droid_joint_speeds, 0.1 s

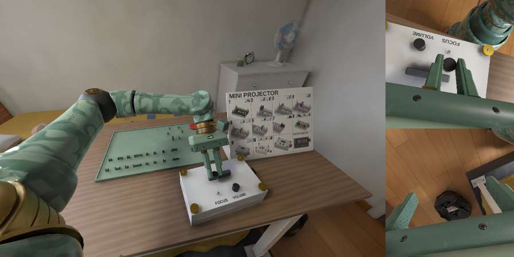R joints 65 85 -35 115 146 -137 47, 401 -442 981, 0 0 -100, -56 83 0, 110. L joints 103 51 -95 101 158 -93 126, 443 154 928, -39 -52 -76, -80 60 0, 21. Torso joints 232. Base. Head 36 35. Camera 184 51 1283, 66 47 -58, 58 -81 0

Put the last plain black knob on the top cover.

[0.00, 0.00, 0.00, 0.00, 0.00, 0.00, 0.00, 0.00, 0.00, 0.04, 0.02, 0.03, -0.01, 0.03, -0.01, 1.00, 0.000, 0.000, 0.000, 0.00, 0.00, 0.00]
